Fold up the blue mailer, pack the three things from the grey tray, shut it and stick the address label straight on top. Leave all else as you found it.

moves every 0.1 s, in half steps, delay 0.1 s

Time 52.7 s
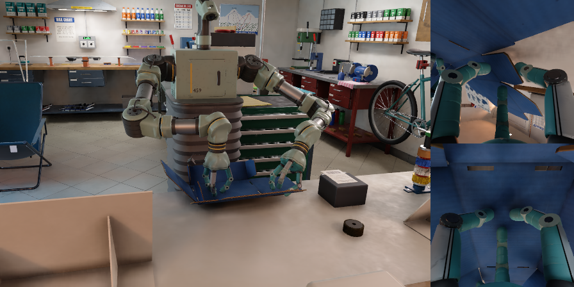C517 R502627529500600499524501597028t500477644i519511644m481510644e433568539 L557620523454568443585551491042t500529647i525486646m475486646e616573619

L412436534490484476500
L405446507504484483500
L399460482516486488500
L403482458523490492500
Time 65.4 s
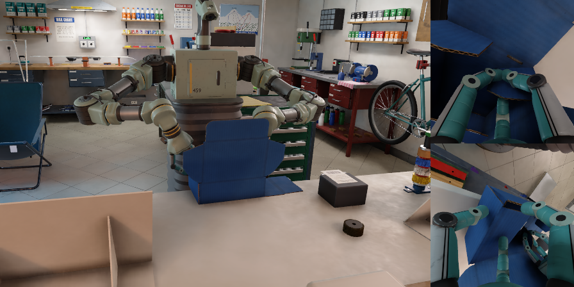C517 R481610539539590521588457521060t500469645i534519646m463524646e390560549 L536621534489599502596512474000t500506645i505497646m491496647e593561581

R519498436460498514500t500509498i490495498m510491498
R524496430442500506500t500509498i490495497m508492498
R528496431431502503500t500507499i491495498m506493499
R526504440430504501500t500507499m505496499
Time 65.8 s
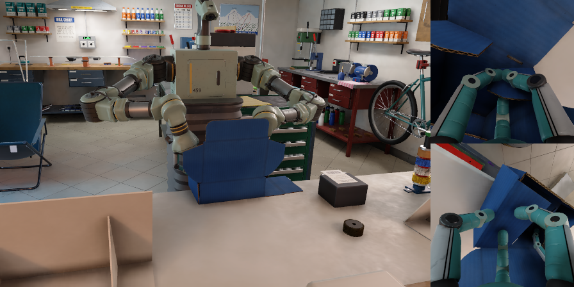C517 R484609529531595504591469528034t500479643i524514643m477514643e397557544 L536621534489599502596511474000t500506645i505497646m491496647e593561581

R522520455436504501500t500498501i499498501m500500501
R515542476451504502500t500497501i499498501m501500501
R508554492466504504500t500497501i499497501m502499500
R504550499t500501501i501497502m502499500
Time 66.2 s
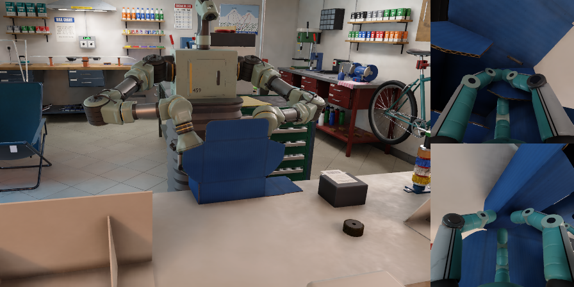C517 R487610521531592474591479535027t500480643i516514641m479512644e400560544 L536621534489599502596511473000t500506645i505498646m491496647e593561581

Rt500505501i506498504m499501501
Rt500504501i509499504m496502502
Rt500503500i510499503m494503502
Rt500501500i509499503
